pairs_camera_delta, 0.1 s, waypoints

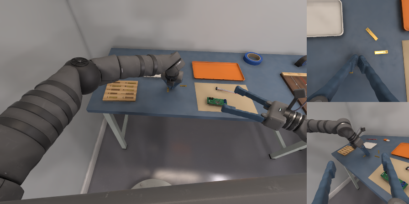R 300 -13 539, -75 -40 52, 65 -52 55, 124. L 103 -92 804, 11 24 96, 96 23 -17, 0. Camera 617, 0 -59 -81

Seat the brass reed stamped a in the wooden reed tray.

R: position x=+0 y=+0 z=+0 | L: position x=-17 y=-38 z=+14 rotation rx=-0.4 ry=-6.6 rz=-9.3 grip=+1
